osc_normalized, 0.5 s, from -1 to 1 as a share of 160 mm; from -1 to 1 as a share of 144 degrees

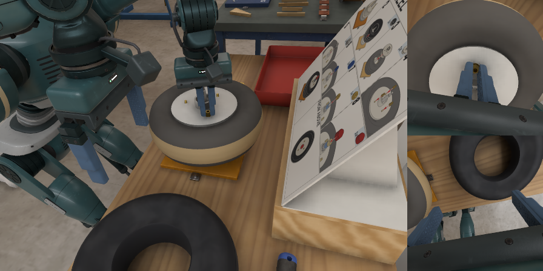R 457 -297 266, 1 -1 -100, 0 -100 1, 110. L 500 -52 156, 0 0 -100, -94 -34 0, 9. Base. Camera 685 -541 529, -29 70 -65, 95 30 -10

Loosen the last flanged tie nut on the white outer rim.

[0.000, 0.000, 0.000, 0.000, 0.000, 0.000, -1.00, 0.006, -0.002, 0.001, 0.000, 0.001, 0.417, 1.00, 0.000, 0.000, 0.000]
